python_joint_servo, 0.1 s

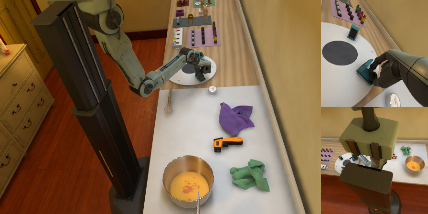R joints -60 8 87 -6 -58 10, 359 484 35, 0 0 -100, 62 78 0, 0, tips 3 43 148, 37 70 150, 8 54 84, -14 50 75. Torso joints 834. Base. Camera 567 -818 1074, -27 67 -70, 96 25 -14
arm.servo_j([-1.045, 0.133, 1.513, -0.102, -1.005, 0.169])
arm.gripper.move(0.000)
arm.move_thumb(0.003, 0.043, 0.148)
arm.move_index(0.037, 0.070, 0.150)
arm.move_middle(0.008, 0.054, 0.084)
arm.move_ring(-0.014, 0.050, 0.075)
torso.move(0.834)
base.move(0.000, 0.000, 0.000)

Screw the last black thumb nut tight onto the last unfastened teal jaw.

arm.move_thumb(0.012, 0.049, 0.148)
arm.move_index(0.032, 0.063, 0.148)
arm.move_middle(0.008, 0.054, 0.083)
